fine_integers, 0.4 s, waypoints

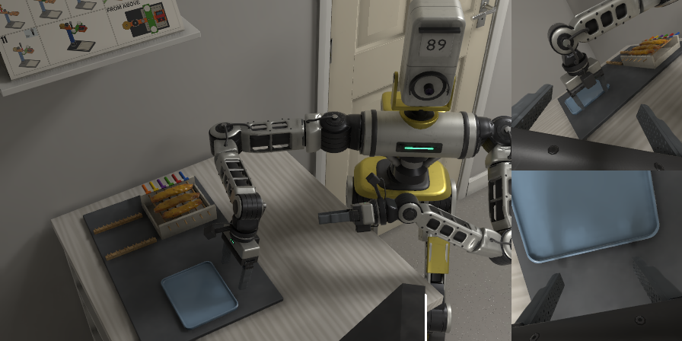R 398 -467 44, 13 -21 -97, -84 -55 0, 90. L 316 -245 166, 10 -99 -12, -77 -1 -64, 110. Base. Camera 1477 -255 1258, -77 -10 -63, -10 99 -4
39809,-46686,4415,26445,-14248,3253,8962,31559,-24529,16583,9538,-17963,16795,11000,0,0,0

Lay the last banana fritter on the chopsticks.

41216,-48810,2872,26449,-14241,3265,8962,31558,-24525,16586,9537,-17962,16796,11000,-9,-5,-6
